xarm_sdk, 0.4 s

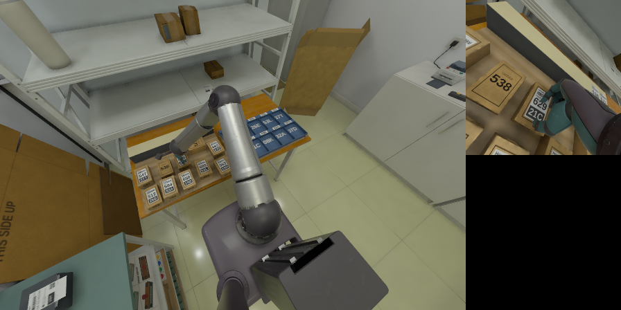R 596 154 827, -10 0 -99, 99 2 -10, 27, tips 14 15 124, 15 71 125, 7 44 74, -9 41 66, -22 39 59. Base. Camera 6 120 1620, 49 -27 -83, -47 -88 0
arm.set_servo_cartesian([596.4, 154.3, 826.8, -174.1, -0.1, 91.3])
arm.set_gripper_position(239)
arm.move_thumb(14.4, 15.4, 124.5)
arm.move_index(15.3, 71.4, 125.3)
arm.move_middle(6.6, 43.5, 74.3)
arm.move_ring(-9.5, 40.5, 65.7)
arm.move_little(-21.5, 39.1, 59.3)
base.move(0.0, 0.0, 0.0)

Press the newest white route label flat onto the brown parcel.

arm.set_servo_cartesian([609.8, 154.7, 816.4, -180.2, 0.0, 91.3])
arm.set_gripper_position(164)
arm.move_thumb(15.2, 21.7, 124.4)
arm.move_index(15.5, 72.1, 125.1)
arm.move_middle(5.6, 43.5, 74.1)
arm.move_ring(-9.5, 40.5, 66.6)
arm.move_little(-21.6, 39.1, 60.1)
